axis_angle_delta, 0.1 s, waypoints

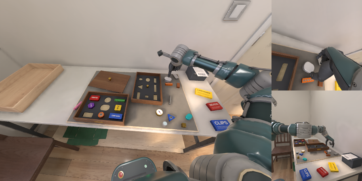R 588 -405 87, 0 0 -100, 74 -67 0, 35, tips 15 13 124, 15 81 125, 6 44 74, -10 40 66, -22 39 59. Base. Head -14 49. Camera 129 -24 510, 64 -16 -76, -25 -97 0

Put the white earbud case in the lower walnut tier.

position: 0.0 -0.2 -4.8; gripper: 2.9; thumb: 0.0 0.5 0.0; index: 0.0 -0.5 0.0; middle: 0.0 0.0 0.0; ring: 0.0 0.0 -0.1; little: 0.1 0.0 -0.1
base: 0.0 0.0 0.0
head: 0.1 0.0
